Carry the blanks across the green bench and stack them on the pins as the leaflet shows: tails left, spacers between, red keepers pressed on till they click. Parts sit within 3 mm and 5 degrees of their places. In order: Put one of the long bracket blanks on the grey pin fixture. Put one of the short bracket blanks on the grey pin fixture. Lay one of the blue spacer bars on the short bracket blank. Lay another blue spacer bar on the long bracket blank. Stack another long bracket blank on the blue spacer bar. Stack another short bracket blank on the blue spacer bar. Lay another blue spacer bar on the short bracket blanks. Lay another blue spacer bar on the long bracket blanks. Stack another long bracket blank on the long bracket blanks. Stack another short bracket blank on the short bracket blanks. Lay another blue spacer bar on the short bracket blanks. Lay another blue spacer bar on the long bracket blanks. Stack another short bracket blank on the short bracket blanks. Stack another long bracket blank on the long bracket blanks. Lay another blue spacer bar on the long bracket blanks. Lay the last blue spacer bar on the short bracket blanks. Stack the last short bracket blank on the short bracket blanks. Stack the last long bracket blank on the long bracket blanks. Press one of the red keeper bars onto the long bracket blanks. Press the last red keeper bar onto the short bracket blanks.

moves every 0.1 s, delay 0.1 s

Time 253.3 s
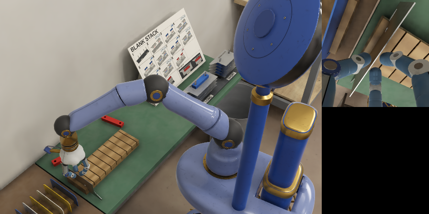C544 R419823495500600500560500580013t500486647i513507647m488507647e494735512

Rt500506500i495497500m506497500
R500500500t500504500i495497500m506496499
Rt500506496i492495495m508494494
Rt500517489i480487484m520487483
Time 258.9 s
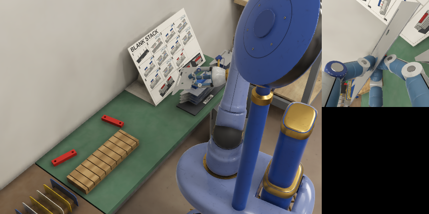C544 R533797601405522521519597485000t500493646i505504645m495504646e573714550

R533507529506519501500
R530512527506519500500
R525518523506517500500
R515521514504514500500
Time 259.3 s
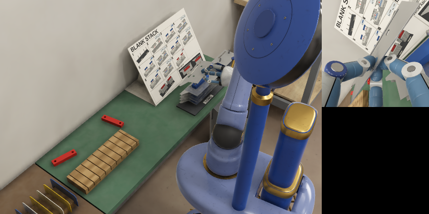C544 R548801614414517548514598489000t500493646i505504645m495504646e578718554

R505520506503510500500
R500511501502506500500
R499503500
R499500499
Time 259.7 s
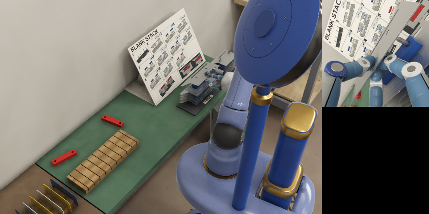C544 R551808618420515559512599492000t500493646i505504645m495504646e582723560

hold
R500501500
R499506500499499502500
R497511501498499503500
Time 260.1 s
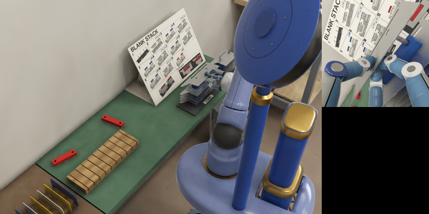C544 R550809617420514558511599491000t500493646i505504645m495504646e582724561

R498513501499499502500
R499513499
R500513499
R500512500
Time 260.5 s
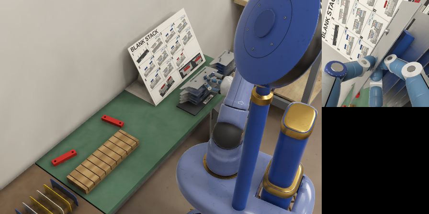C544 R550814618419513558510599490000t500493646i505504645m496504645e584728565

R499507500
hold
hold
R500501500t500520487i475485480m525484479
Rt500507496i491494494m509494494
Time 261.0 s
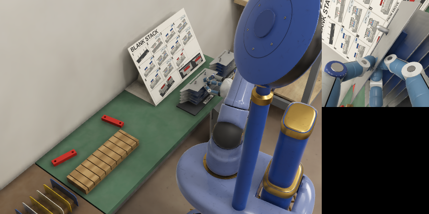C544 R550817618419513558510599490000t500493646i505504645m496504645e585730567

Rt500499500i501500500m499500500
R500500499t500499500i501501500m499501500
Rt500499500i501501500m499501500
Rt500499499i501501499m499500499
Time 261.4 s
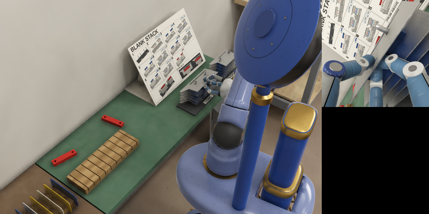C544 R550817618419513558510599490002t500490646i507505646m494505646e585731568

Rt500495499i505502499m495502499
Rt500493500i507503500m494502500
Ri508504501m494502501
Rt500498501i508504502m496501501
